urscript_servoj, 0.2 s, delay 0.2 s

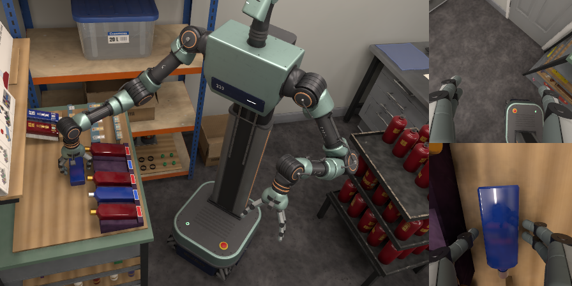R joints 26 28 58 25 -87 27, 522 -483 36, 0 0 -100, 74 -67 0, 74, tips 0 -46 145, 12 45 147, -12 45 147. L joints -10 41 137 32 -92 119, 421 310 212, 43 0 -90, 0 -100 0, 126, tips 0 75 145, 12 -74 147, -12 -74 147. Torso joints 785. Base. Camera 1209 422 1331, -65 -29 -71, -52 85 13
servoj([0.4533, 0.4968, 1.0081, 0.4417, -1.5214, 0.4750]) # right
rq_move(105) # right
set_thumb([0.000, -0.046, 0.145]) # right
set_index([0.012, 0.045, 0.147]) # right
set_middle([-0.012, 0.045, 0.147]) # right
servoj([-0.1829, 0.7147, 2.3901, 0.5579, -1.6115, 2.0741]) # left
rq_move(0) # left
set_thumb([0.000, 0.075, 0.145]) # left
set_index([0.012, -0.074, 0.147]) # left
set_middle([-0.012, -0.074, 0.147]) # left
set_torso([0.785])
set_base([0.000, 0.000, 0.0000])

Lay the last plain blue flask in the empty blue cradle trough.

servoj([0.4516, 0.4983, 1.0095, 0.4433, -1.5192, 0.4745]) # right
rq_move(148) # right
set_thumb([0.000, -0.034, 0.145]) # right
set_index([0.012, 0.033, 0.147]) # right
set_middle([-0.012, 0.033, 0.147]) # right
set_base([0.000, 0.000, 0.0002])
